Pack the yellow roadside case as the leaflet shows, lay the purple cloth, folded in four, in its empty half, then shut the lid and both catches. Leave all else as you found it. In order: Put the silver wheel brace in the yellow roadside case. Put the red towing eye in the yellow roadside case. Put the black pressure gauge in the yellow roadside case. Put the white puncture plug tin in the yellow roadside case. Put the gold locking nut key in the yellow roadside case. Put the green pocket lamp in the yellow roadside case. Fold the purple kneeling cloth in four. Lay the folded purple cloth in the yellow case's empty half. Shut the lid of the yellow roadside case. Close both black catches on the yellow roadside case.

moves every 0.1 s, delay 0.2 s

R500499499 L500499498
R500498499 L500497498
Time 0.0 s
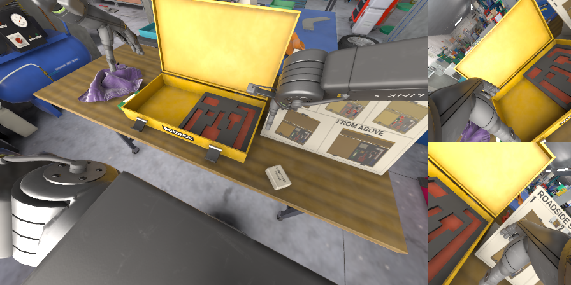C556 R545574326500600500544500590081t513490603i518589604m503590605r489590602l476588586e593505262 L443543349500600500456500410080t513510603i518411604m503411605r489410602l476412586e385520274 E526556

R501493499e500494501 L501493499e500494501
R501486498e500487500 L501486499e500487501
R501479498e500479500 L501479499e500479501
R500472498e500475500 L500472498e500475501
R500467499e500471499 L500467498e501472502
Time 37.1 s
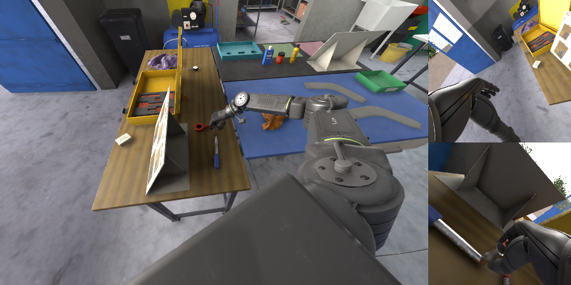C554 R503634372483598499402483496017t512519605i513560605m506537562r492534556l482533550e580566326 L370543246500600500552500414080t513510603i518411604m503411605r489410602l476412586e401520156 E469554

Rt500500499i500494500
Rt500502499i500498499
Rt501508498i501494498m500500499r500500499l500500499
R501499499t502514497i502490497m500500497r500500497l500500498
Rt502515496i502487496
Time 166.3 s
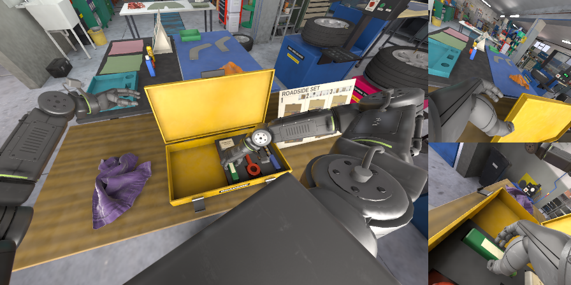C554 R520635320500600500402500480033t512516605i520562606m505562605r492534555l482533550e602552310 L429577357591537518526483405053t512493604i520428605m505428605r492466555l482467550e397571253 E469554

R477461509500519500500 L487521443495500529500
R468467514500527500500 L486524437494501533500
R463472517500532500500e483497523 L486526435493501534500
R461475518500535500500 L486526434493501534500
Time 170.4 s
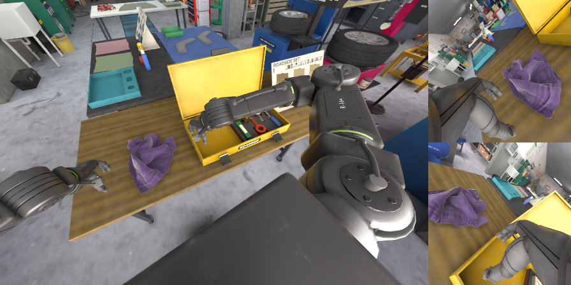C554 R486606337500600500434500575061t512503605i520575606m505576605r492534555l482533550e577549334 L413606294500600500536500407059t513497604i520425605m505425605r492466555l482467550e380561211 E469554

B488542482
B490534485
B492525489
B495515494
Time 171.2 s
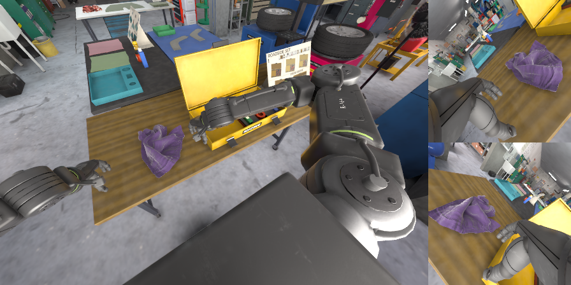C554 R486606338500600500434500575061t512503605i520575606m505576605r492534555l482533550e577549331 L414606294500600500536500407059t513497604i520425605m505425605r492466555l482467550e378561210 E469554

hold
hold
E511498
E535493
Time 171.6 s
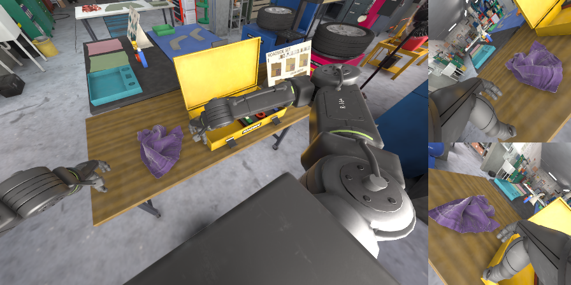C554 R486606337500600500434500575061t512503605i520575606m505576605r492534555l482533550e576549331 L413606293500600500536500407059t513497604i520425605m505425605r492466555l482467550e378561209 E469554

E567487
E593482
E603480
E590482
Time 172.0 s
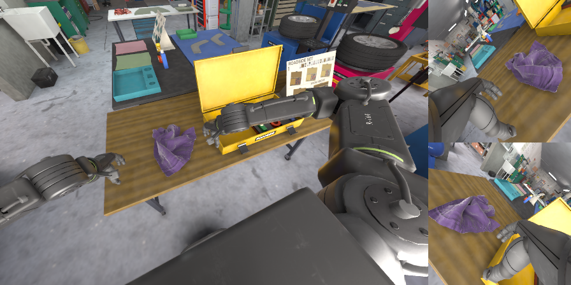C552 R504607338500600500448500585061t512503605i520575606m505576605r492534555l482533550e591549316 L425606306500600500520500402059t513497604i520425605m505425605r492466555l482467550e376561229 E478552

E560488
hold
hold
hold
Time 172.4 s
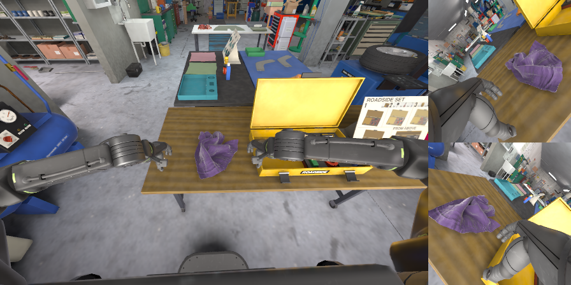C548 R542608328500600500481500598061t512503605i520575606m505576605r492534555l482533550e616551278 L457608327500600500484500401059t513497604i520425605m505425605r492466555l482467550e384563271 E499548

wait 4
Lt500501500i500498500m500499500
Lt500505501i499493501m500496501r500503508l501501503
Lt500510500i498490500m499491501r499492532l501501519
Lt500511498i498492499m499488500r497469545l498483538
Lt500508498i498493498m499490499r498446535l493454534
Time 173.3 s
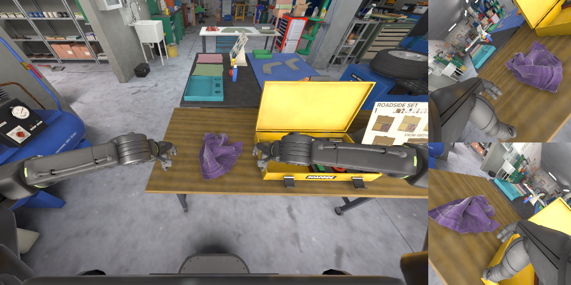C548 R544608327500600500483500599061t512503605i520575606m505576605r492534555l482533550e617551275 L459608328500600500482500402064t512499605i520422606m505423605r492468557l482467550e385563274 E500548

Ll493450516
Ll496464498
Lr500489498l500484495
hold
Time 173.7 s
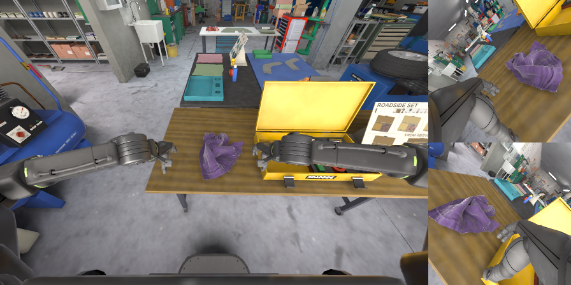C548 R544608327500600500483500599061t512503605i520575606m505576605r492534555l482533550e617551275 L459608328500600500482500402080t512510603i518411604m504411605r489421604l477429591e385563274 E500548

Lr500496499l501497498
Rt501498500i500503500m500501500r500499502 Ll500499499
Rt501494500i499508500m499505500r500497513l501498506
Rt500490499i498511499m499510500r498512537l500503526
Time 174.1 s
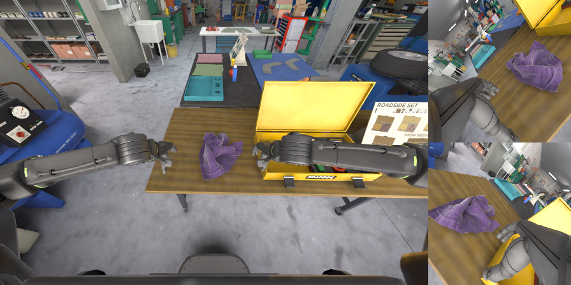C548 R544608327500600500483500599061t512503605i520575606m505576605r492534555l482533550e617551275 L459608328500600500482500402080t512510603i517411604m504410605r489411602l477413586e385563274 E500548

Rt500489499m498512500r498545544l497526539
Ri499506499r498557530l493551529
Rr500537510l494550509
Rr500516498l499527496
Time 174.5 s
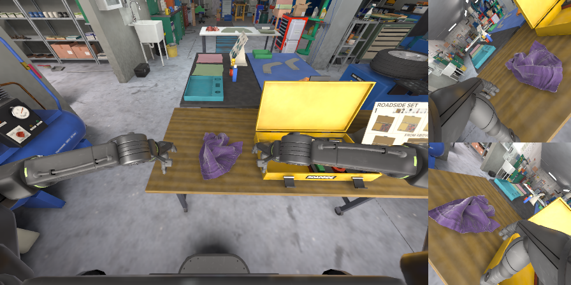C548 R544608327500600500483500599080t513493604i518586605m504585606r490546594l482537578e617551275 L459608328500600500482500402080t512510603i517411604m504410605r489410602l477415587e385563274 E500548

Rr500507498l500511495
Rr500506499
hold
hold
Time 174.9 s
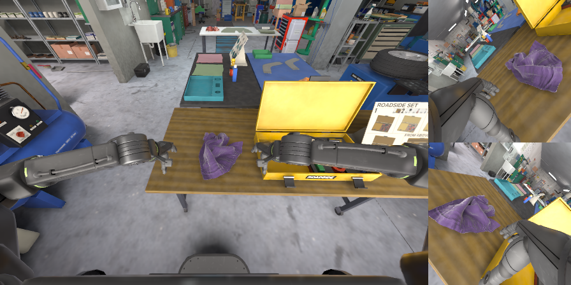C548 R544608327500600500483500599081t513490603i518589604m503589605r489586602l477584588e617551275 L459608328500600500482500402080t512510603i517411604m504410605r489410602l477415587e385563274 E500548

hold
hold
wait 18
R499503506500497499500t500506501i500495501m500499500r500498500l500499501 L506504501500499500500t500495501i500504501m500503500r500501500l500502501
R497507515501493499500t500512502i500490502m500493500r500493500l500495503 L514509503500497500500t500488501i500512501m500508500r500507500l500506503
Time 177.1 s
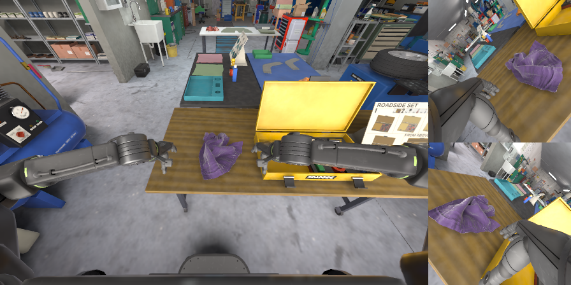C548 R544608327500600500483500599081t513489603i518589604m503589605r490590602l476588586e617551275 L459608328500600500482500402080t512510603i517411604m504410605r489410602l477413586e385563274 E500548

R494514531501487498500t500516501i500486501m500488500r500489500l500491504 L527519506500494500500t500484501i500516501m500513500r500512500l500510504e524508529
R491520545501482497500t500513500i500488500m500488500r500489500l501491504 L540527509500492500500t500486500i500514500m500513500r500512500l500511503e537505542
R488526559502476496500t500511500i500490500m500488500r500489500l501492503 L552535512500489500500t500487500i500513500m500513500r500511500l500512501e551500553
R486531568503472495500t500507500i500489500m500488500r500489500l500491502 L560541514500488500500t500493500i500507500m500512500r500512500l500509500e564495558
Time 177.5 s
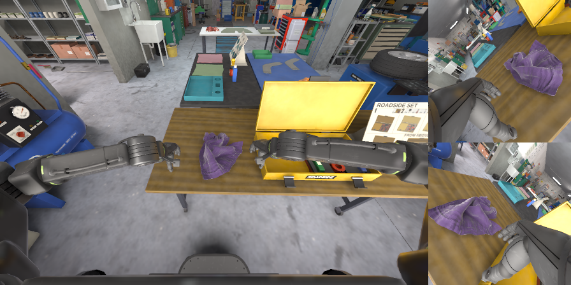C548 R543611334501600501474500597063t513503605i518577606m503580605r490581602l476581589e616552277 L464612329500600500486500401061t512497604i517425605m504421605r489420602l477424591e388565278 E500548

R485533573504469495500t500508500i500491500m500488500r500489500l500492501 L560540513501488500500t500493500i500505500m500511500r500512500e570492554
R485534575504469495500i500496500m500495500r500495500 L554537512501489500500i500504500m500505500r500505500e569490545
R486530571505471496500i500498500m500496500r500495500l500496500 L542528509501491500500t500499500i500501500m500499500r500504500e557491532
R487525564506474497500t500502500i500496500m500499500l500495500 L530520506501493500500t500495500i500503500m499500500e543493521
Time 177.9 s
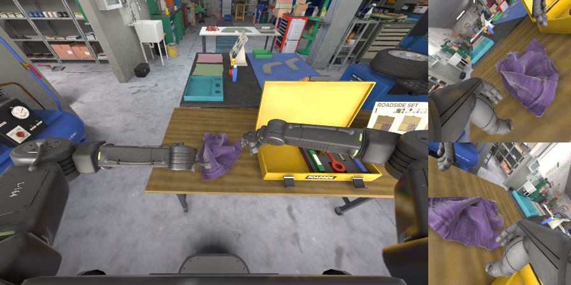C548 R538622355507600502446502584039t513513605i518564606m503565606r490567602l477570592e606553288 L483625333500600499499499400039t512486604i517435605m504436605r489434602l477435592e406564295 E500548

R489519550506480498500t500501500i500499500m500498500l500499500 L517511503t500499500i500501500m500502500e526494512
R492513536505485499500l500498500 Lt500497500i500502500m500501500
R495508520 Lt501491499i500505500m500503500
Lt500501500i501500500m500501500
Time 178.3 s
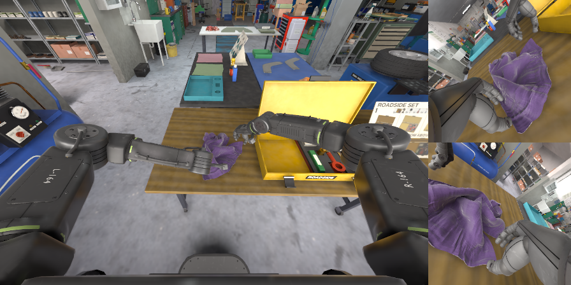C548 R535630375509599509425501566034t513516605i518562606m503563605r490564602l477566592e590558299 L492632335500600500507500400034t512483604i517437605m504436605r489437602l477435592e422562303 E500548

hold
hold
Li500499500
hold
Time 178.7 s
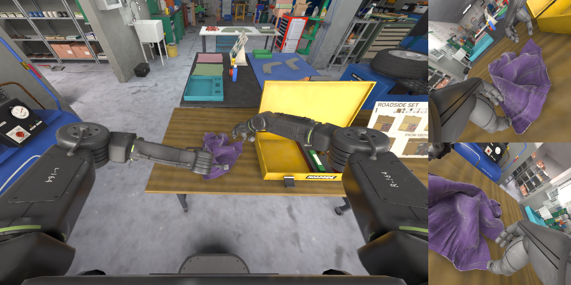C548 R534632379508599511421500562034t513516605i518563606m503563605r490564602l477565592e585562301 L493632335500600500507500400032t513483604i518438605m504438605r489437602l477435592e423561304 E500548

R499502499 L499502499
R499508499 L499508499e504501501
R499516499 L499517499e507500502
R499526498 L500526499e510505502
R500530498 L500530499e510511501
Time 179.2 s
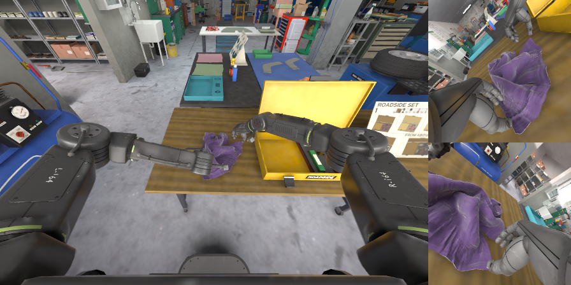C548 R534633379508599511421500562034t513516604i518563606m503563605r490564602l477565592e584563301 L493633335500600500507500400034t512484604i518438605m504438605r489437602l477435592e424561304 E500548

R500530498 L499530499e507515499
R500526498 L500526499e507514499
R499521498 L499521499
R500516498 L499516498
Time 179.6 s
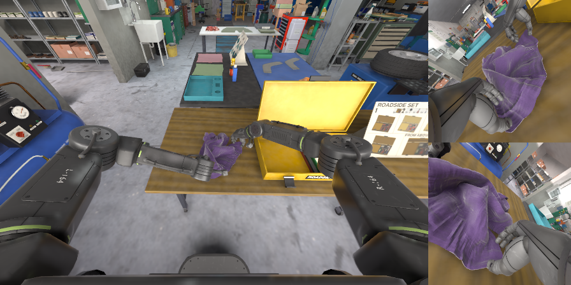C548 R534643379508599511421500562034t513516604i518563606m503563605r490564602l477565592e581568300 L493643336500600500507500400034t512484604i518438605m504438605r489437602l477435592e426564304 E500548

hold
L500504499
hold
Rt500505500i500494500m500495500r500494500l500495500 Lt500496500i500504500m500504500r500505500l500504500
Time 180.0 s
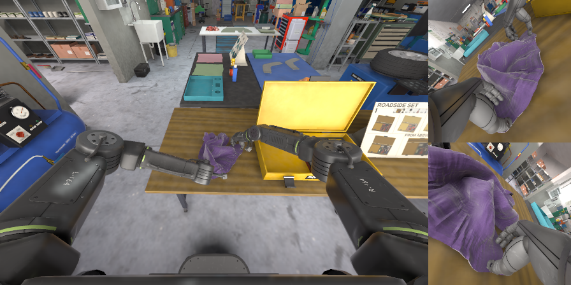C548 R534648379508599511421499562034t513516605i518563606m503563605r490564602l477565592e579573300 L493648335500600500507500400033t512484604i518437605m504438605r489437602l477435592e428567304 E500548

hold
R500501499i500494500m500494500r500494500l500496500 Li500504500m500504500r500506500l500504500
Rt500504500i500494500m500494500r500494500l500495500 Lt501496500i500504500m500504500r500506500l500504500
Rt500504500i500494500m500494500r500494500l500495500 Lt500496500i500504500m500504500r500506500l500504500
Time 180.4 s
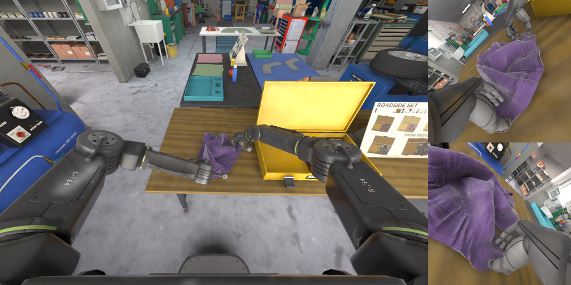C548 R534648379508599511421499562027t513520605i517559606m503558605r490559602l477560592e579573301 L493648336500600500507500400028t512482604i518441605m504441605r489441602l477439592e428568304 E500548

Rt500505500i500493500m500494500r500494500l500495500 Lt500496500i500504500m500504500r500506500l500505500
Rt500505500i500493500m500494500r500494500l500495500 Lt500495500i500504500m500504500r500506500l500505500
Rt500505500i500493500m500494500r500494500l500494500 Li500505500m500504500r500506500l500505500
Rt500505500i500493500m500494500r500494499l500494500 Lt501495500i500505500m500504500r500506500l500506500
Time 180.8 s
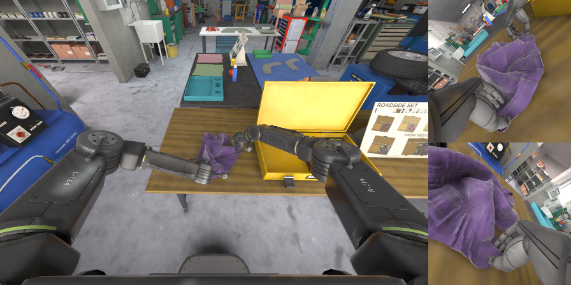C548 R534648379508599511421499562015t513524605i517553606m503551606r490551603l477555592e578573301 L493648336500600500507500400021t512479604i518445605m504445605r489449602l477444592e428568305 E500548

Rt500506500i500493500m500494500r500494499l500494500 Lt501495500i500505500m500504500r500506500l500506500
Rt500506500i500492499m500494500r500494500l501494500 Lt501494500i500505500m500504500r500506500l500506500
Rt500506500i500492498m500494500l501494500 Lt500494500i500506500m500504500r500506499l500506500
Rt500508499m500494499r500495500l500494500 Lt500494500i500506500m500505500r500505499l500506500
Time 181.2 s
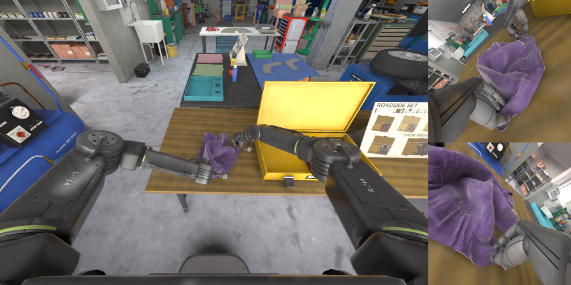C548 R534648379508599511421499562003t513529605i517546606m503544606r490544602l476547592e578573301 L493648336500600500507500400012t512475605i518450606m504450605r489456603l477451592e428568305 E500548

Rt501507498m500497498 Lt500494499i500506499m500505500l500506500
Rt501515495i499491497m501494497 Lt500493499i500507498m500505500
Rt502522492i499488495m501492496 Lt500494500m500505500
Rt503524491i499486494m501491496 Lt500499500m500505500
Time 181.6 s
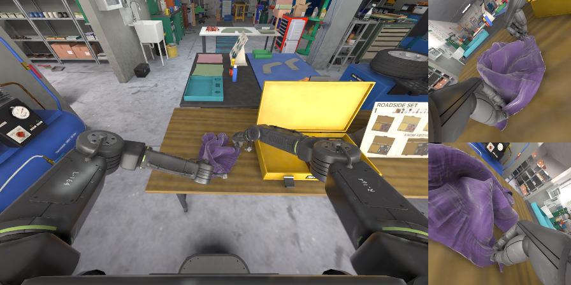C548 R534648379508599511421500562000t512530606i518543606m503542607r489539602l476541592e578573301 L493648336500600500507500400001t512470605i518457606m504456605r489461602l476459592e428568305 E500548

Lt501496499i499502500m500502499
Lt501488496i499505498m500503498
Lt502481493i498508497m500505497
Lt503477491i498510496m500506497
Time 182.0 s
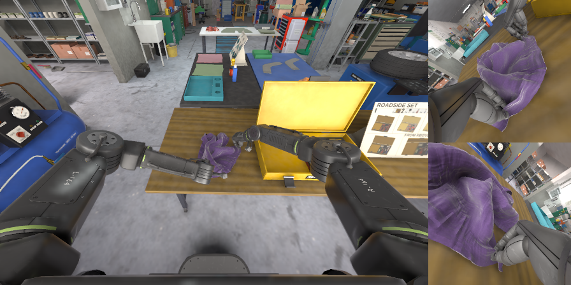C548 R534648379508599511421500562000t512530606i514542605m504542607r489538602l476540592e578573301 L493648336500600500507500400000t512471605i518458605m503458606r489462602l476460592e428567305 E500548

hold
hold
hold
hold
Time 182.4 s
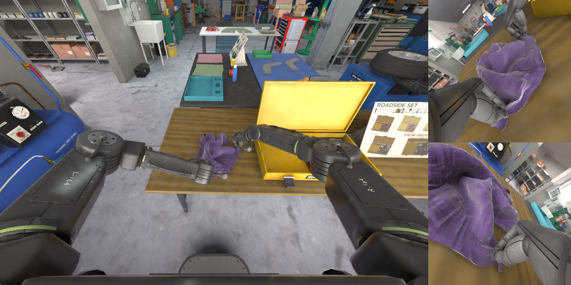C548 R534648379508599511421500562000t512530606i514542605m504542607r489538602l476540592e578573301 L493648336500600500507500400000t511469605i516457606m502458606r489462602l476460592e428568305 E500548

hold
hold
hold
hold
L499501499
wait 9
R500489496499503501500 L497489499500500499500
R500477493499506502500 L495477499501501498500
R500463489499509504500 L492464498501501497500
R499455483499511505500 L490456496501501496500e476474497
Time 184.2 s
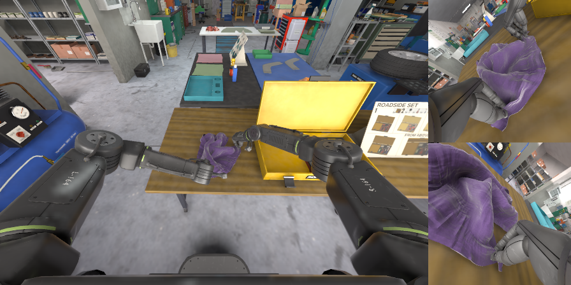C548 R534646379508599511422500563000t512530606i514542605m504542607r489538602l476540592e579572300 L493646335500600500507500400000t511468605i516457606m502458605r489462602l476460592e428567304 E500548

R499448478498512506500 L488449495501501495500e472468495
R499444475498513506500 L486444495501502495500e469465492
R500440473497515507500 L483440495501502495500e466464488
R499436470497516507500 L481437494501502495500e465464485
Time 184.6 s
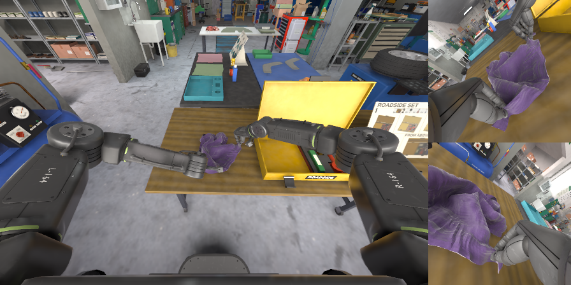C548 R534632374504600509431496572000t512530606i514542605m504542607r489538602l476540592e588561299 L489632335505600501505501400000t511468605i516457606m502458605r489462602l476460592e420560303 E500548

R499433467497517508500 L479435493501501495500e463463480
R499431464497517508500e528468479 L478432493501502494500e462464475
R499429462497518508500e526469477 L477430493501502494500e462464471
R499428461497518508500e523470477 L476429493501502494500e462467467
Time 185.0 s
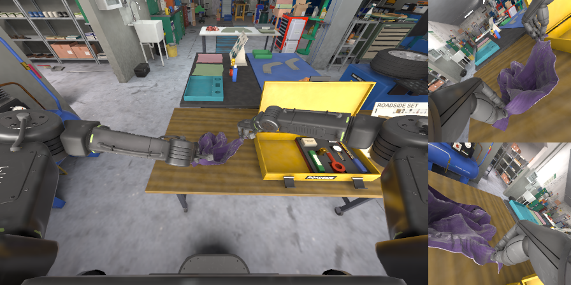C548 R533612364497600506445493583000t512530606i514542605m504542607r489538602l476540592e599549294 L484612333511599502504502400000t511468605i516457606m502458605r489462602l476460592e409548299 E500548

R499428460497518508500e520472477 L475429492501502494500e466471465
R499429459497517508500e517473478 L474430492501502494500e467475462
R499431459496517507500 L474431492501502494500e470479462
R499432459496517507500 L474433492501502494500e475482463
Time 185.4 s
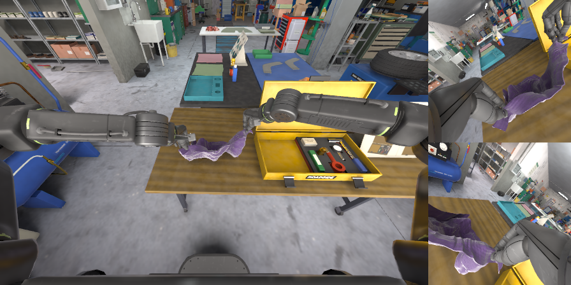C548 R533589352489599505464491593000t512530606i514542605m504542607r489538602l476540592e607539286 L476589331518598503501503400000t511468605i516457606m502459605r489462602l476460592e397537289 E500548

R499435460497516507500 L475436493501502494500e479486466
R499438461497515507500 L476439493500502495500e482488469
R499443463497514506500 L478443493500501495500
R500447466497513505500 L480448493501501495500
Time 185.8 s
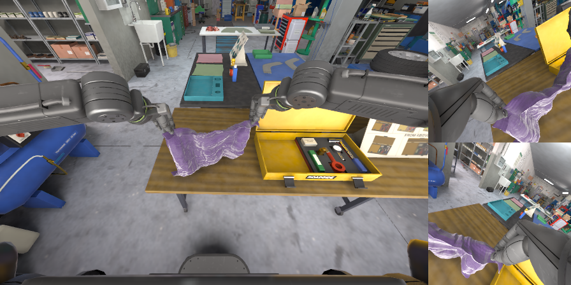C548 R532568340481598505483492598000t513530606i514542605m504542607r489538602l476540592e611530279 L468567330525597504500504400000t511468605i516457606m502459605r489462602l476460592e387530276 E500548

R500453469498511505500e499473485 L482454494501501496500
R500460473498510504500e498470483 L484461495501501497500
R500473481e498476486 L489473496500501498500
R500485489
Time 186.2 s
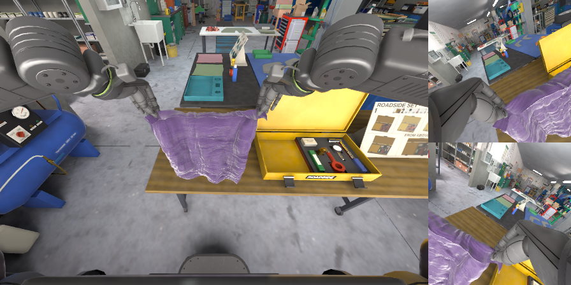C548 R532551329476597506497493600000t513531606i514542605m504542607r489538602l476540592e613523274 L461551328530595504499505400000t511468605i516457606m502459605r489462602l476460592e383528268 E500548

hold
hold
hold
hold
